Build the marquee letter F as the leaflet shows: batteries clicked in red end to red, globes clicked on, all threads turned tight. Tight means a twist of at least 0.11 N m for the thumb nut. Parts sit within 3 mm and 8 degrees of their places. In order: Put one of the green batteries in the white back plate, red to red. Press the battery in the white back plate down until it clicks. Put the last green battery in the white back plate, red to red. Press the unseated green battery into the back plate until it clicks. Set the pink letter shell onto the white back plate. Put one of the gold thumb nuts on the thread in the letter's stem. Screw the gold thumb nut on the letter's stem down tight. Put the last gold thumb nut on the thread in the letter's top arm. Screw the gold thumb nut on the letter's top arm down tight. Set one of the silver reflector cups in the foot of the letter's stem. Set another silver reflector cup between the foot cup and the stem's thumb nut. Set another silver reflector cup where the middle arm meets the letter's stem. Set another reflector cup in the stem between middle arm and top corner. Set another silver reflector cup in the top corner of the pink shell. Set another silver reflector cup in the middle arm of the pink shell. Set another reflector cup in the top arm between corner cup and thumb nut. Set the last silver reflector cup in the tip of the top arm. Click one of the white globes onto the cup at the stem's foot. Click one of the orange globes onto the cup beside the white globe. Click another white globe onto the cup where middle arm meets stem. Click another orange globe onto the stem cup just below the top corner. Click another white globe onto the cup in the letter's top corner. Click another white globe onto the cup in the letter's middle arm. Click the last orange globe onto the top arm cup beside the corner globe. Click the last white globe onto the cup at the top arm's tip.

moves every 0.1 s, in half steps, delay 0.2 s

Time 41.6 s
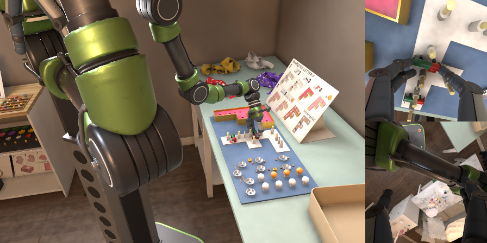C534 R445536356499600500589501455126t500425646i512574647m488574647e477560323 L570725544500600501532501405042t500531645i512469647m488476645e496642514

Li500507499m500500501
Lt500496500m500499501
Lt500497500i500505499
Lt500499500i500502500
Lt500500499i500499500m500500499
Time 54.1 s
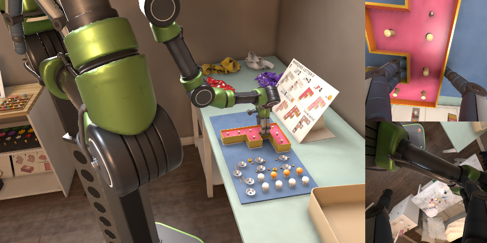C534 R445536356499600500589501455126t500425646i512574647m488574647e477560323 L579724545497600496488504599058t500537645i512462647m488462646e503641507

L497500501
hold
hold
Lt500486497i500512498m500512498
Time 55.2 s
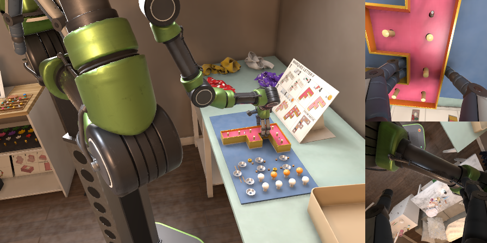C534 R445536356499600500589501455126t500425646i512574647m488574647e477560323 L579724545497600496488504599067t500542645i512458647m488458646e503641507

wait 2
L500488500
L500466500
L498448499
L497440501
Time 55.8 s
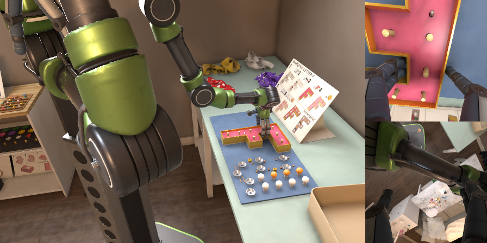C534 R445536356499600500589501455126t500425646i512574647m488574647e477560323 L579723545497600496488504599072t500545645i512456647m488457646e503641507

L497448501
hold
hold
hold
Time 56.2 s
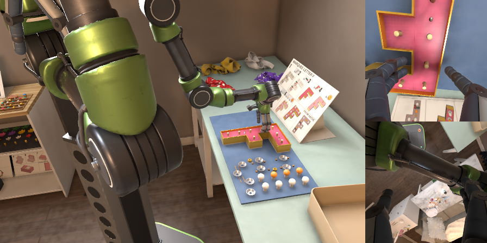C534 R445536356499600500589501455126t500425646i512574647m488574647e477560323 L579715545498600496488504599072t500545645i512456647m488457646e501642507

hold
hold
L497498501
L497498489501504498500t500491500i500508499m500509500
L499498469501510498500t500487500i500512499m500512500
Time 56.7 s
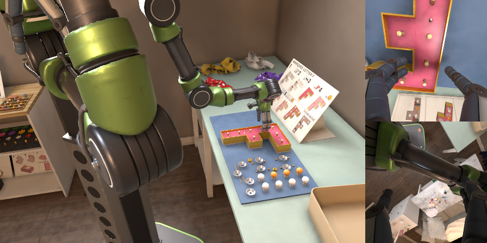C534 R445536356499600500589501455126t500425646i512574647m488574647e477560323 L579714545497600496488504599072t500545645i512456647m488457646e501642507

L501500438501514498500t500488500i500512500m500512500
L503500407499518497500t500488500i500512500m500512500
L503502382499520497500t500489500i500512500m500512500
L503504366499522497500t500489500i500512500m500512500
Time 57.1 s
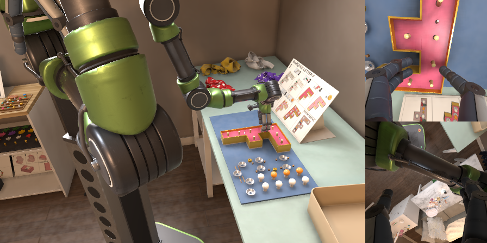C534 R445536356499600500589501455126t500425646i512574647m488574647e477560323 L579714537498600496494504600045t500531645i512469646m488469647e498643504

L505506358501522498500t500498500i500502500m500502500
L505508353501522498500t500490497i500508498m500508498
L505512353499522497500t500498500i500502500m500501500
L503516354498522499500t500491497i500508498m500508498
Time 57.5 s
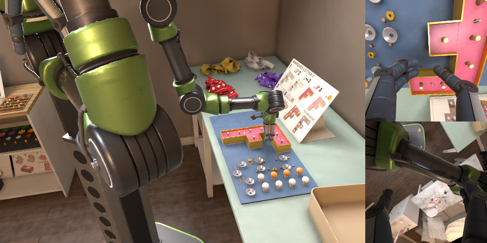C534 R445536356499600500589501455126t500425646i512574647m488574647e477560323 L580715515499600497507503600027t500522645i512478646m488479646e494644499

L503522361498522499500t500501502i500501501m500501501
L504526373498522499500t500495499i500504499m500504499
L503530398499518497500t500487495i500510497m500510497
L501532429499516497500t500502501i500499501m500499501
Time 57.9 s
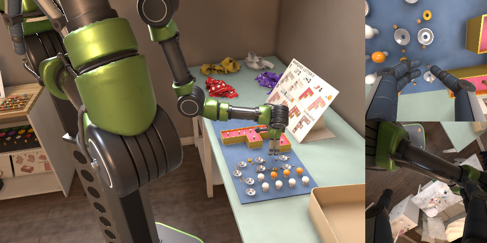C534 R445536356499600500589501455126t500425646i512574647m488574647e477560323 L580718492499600498519502598017t500517644i512483646m488483646e494644494

L500526461
L498516483498506499500
hold
hold
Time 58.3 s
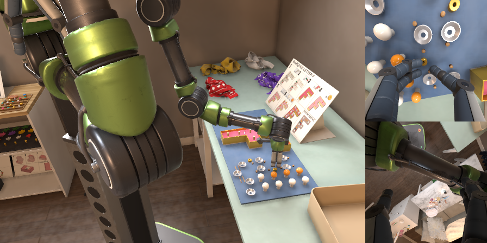C534 R445536356499600500589501455126t500425646i512574647m488574647e477560323 L580723483500600498526502597018t500518645i512483646m488483647e496644492

Lm500499500
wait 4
L501498503
hold
hold
L501504503502510501500
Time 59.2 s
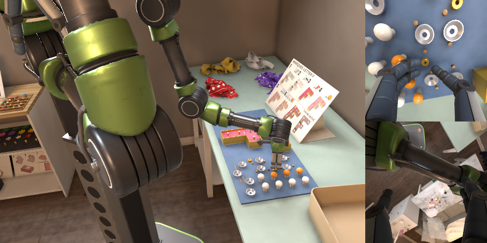C534 R445536356499600500589501455126t500425646i512574647m488574647e477560323 L580723482500600497526502596020t500519645i512482647m488482647e496644492

L501510503501518503500
L499520502
L499530502500510500500
L499532502
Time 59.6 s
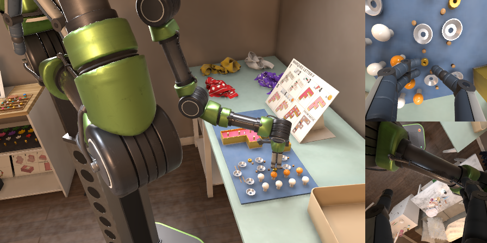C534 R445536356499600500589501455126t500425646i512574647m488574647e477560323 L580724483499600498532502595020t500519645i512482647m488482647e496643492

L499528502
L499518502
hold
hold
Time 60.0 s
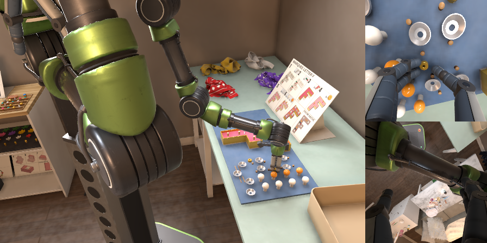C534 R445536356499600500589501455126t500425646i512574647m488574647e477560323 L581729483499600498534502594020t500519645i512482647m488482647e497643492

hold
hold
hold
Lt500496500i500505500m500505500
